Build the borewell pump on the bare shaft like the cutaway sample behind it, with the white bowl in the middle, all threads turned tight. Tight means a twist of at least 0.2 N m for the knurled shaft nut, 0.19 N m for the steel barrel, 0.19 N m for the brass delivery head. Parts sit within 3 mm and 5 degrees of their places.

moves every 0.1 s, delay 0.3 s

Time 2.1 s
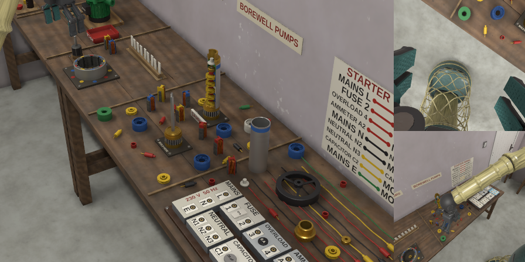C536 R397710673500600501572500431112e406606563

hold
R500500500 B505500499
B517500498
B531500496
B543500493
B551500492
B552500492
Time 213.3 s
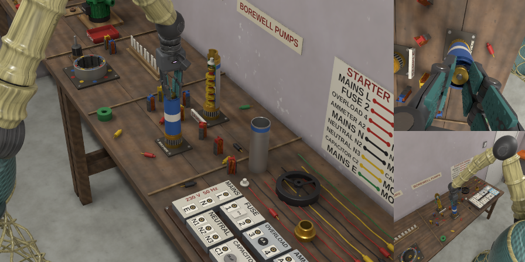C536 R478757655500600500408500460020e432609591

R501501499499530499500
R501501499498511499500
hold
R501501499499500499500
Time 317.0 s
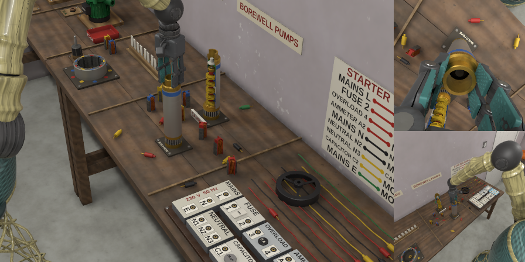C536 R478745655500600500421500561039e404606608

R500498500
R500489500
R500477500e493492488
R499465500e488488484
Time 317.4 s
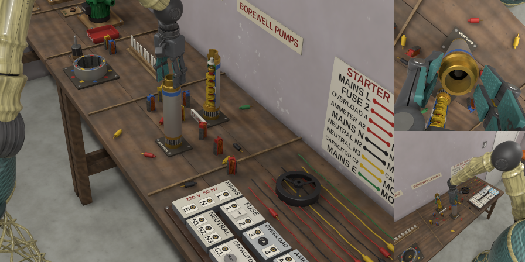C536 R478745655500600500421500562056e403606608

R500457500
R500454500
R500454501
R500459500
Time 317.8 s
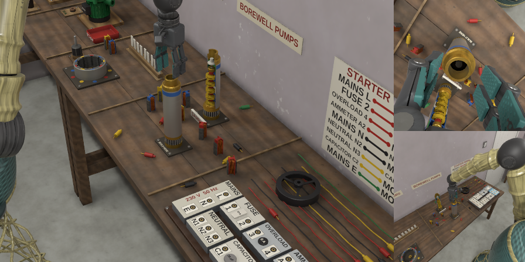C536 R478733655500600500421500562056e400603604

R500465500e491493487
R500475500e495495489
R501483500e496497494
R500491501e498499498
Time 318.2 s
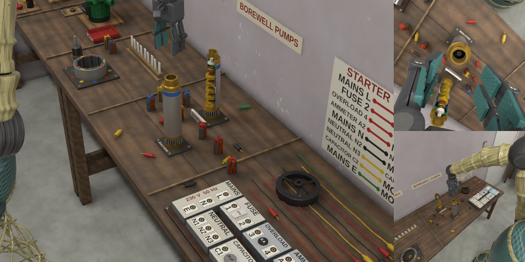C536 R478714655501600500421500562056e391598598

hold
hold
hold
hold
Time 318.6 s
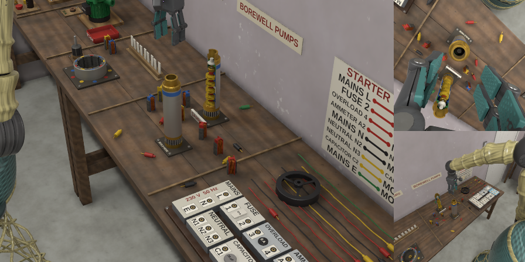C536 R478708655500600500421500562056e389597595

hold
hold
hold
hold
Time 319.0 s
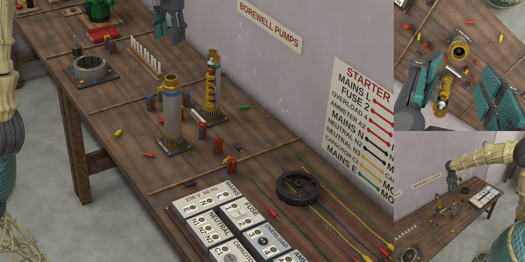C536 R478708655500600500421500562056e389597595

hold
hold
hold
hold
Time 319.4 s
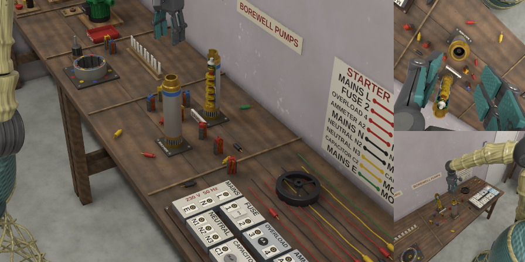C536 R478708655500600500421500562056e389597595

done
